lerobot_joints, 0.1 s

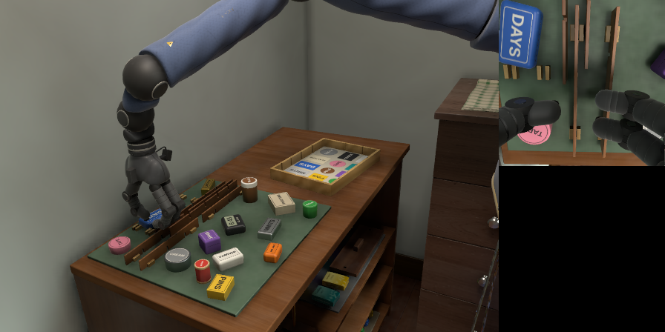R joints 109 -5 -128 68 -59 32 -2, 889 151 70, -1 0 -100, -98 21 1, 32, tips 0 -32 159, 15 22 160, -15 22 160. Torso joints 585. Camera 321 902 597, 36 -84 -40, -93 -36 -7
{"j1.pos": 109.4, "j2.pos": -5.4, "j3.pos": -128.0, "j4.pos": 67.9, "j5.pos": -59.0, "j6.pos": 32.3, "j7.pos": -1.9, "grip.pos": 21, "thumb_x.pos": 0.0, "thumb_y.pos": -32.2, "thumb_z.pos": 158.5, "index_x.pos": 15.2, "index_y.pos": 22.1, "index_z.pos": 160.1, "middle_x.pos": -15.2, "middle_y.pos": 22.1, "middle_z.pos": 160.1, "t1.pos": 585.4}

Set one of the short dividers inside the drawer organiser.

{"j1.pos": 108.3, "j2.pos": -5.3, "j3.pos": -127.4, "j4.pos": 66.9, "j5.pos": -59.9, "j6.pos": 31.6, "j7.pos": -4.2, "grip.pos": 14, "thumb_x.pos": 0.0, "thumb_y.pos": -26.0, "thumb_z.pos": 158.5, "index_x.pos": 15.2, "index_y.pos": 17.1, "index_z.pos": 160.1, "middle_x.pos": -15.2, "middle_y.pos": 17.1, "middle_z.pos": 160.1, "t1.pos": 585.4}
